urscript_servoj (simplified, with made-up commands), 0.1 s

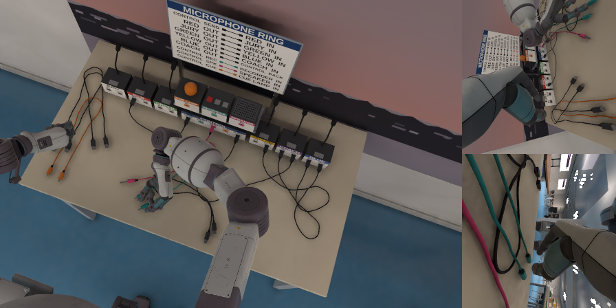R joints 81 6 -108 65 -47 103 -10, 445 124 39, -68 47 -56, -62 -78 9, 12, tips 21 35 153, 24 81 155, 9 54 93. L joints 104 95 -118 127 26 -21 -3, 555 457 211, 62 36 -70, -51 86 -1, 12, tips 21 -35 154, 23 -81 155, 8 -54 93. Torso joints 546. Base. Camera 218 -181 1477, 34 5 -94, 34 -94 7
right: servoj([1.4109, 0.0984, -1.8892, 1.1386, -0.8253, 1.8051, -0.1808])
right: rq_move(230)
right: set_thumb([0.021, 0.035, 0.153])
right: set_index([0.024, 0.081, 0.155])
right: set_middle([0.009, 0.054, 0.093])
left: servoj([1.8188, 1.6568, -2.0563, 2.2145, 0.4578, -0.3751, -0.0551])
left: rq_move(230)
left: set_thumb([0.021, -0.035, 0.154])
left: set_index([0.023, -0.081, 0.155])
left: set_middle([0.008, -0.054, 0.093])
set_torso([0.546])
set_base([0.000, 0.000, 0.0000])

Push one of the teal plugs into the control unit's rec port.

right: servoj([1.4155, 0.1010, -1.9030, 1.1395, -0.8185, 1.7831, -0.1771])
right: set_thumb([0.020, 0.035, 0.153])
right: set_index([0.023, 0.081, 0.155])
right: set_middle([0.009, 0.055, 0.092])
left: servoj([1.8193, 1.6577, -2.0549, 2.2153, 0.4593, -0.3755, -0.0567])
left: set_thumb([0.021, -0.036, 0.154])
left: set_middle([0.008, -0.054, 0.092])
set_base([0.000, 0.000, 0.0001])
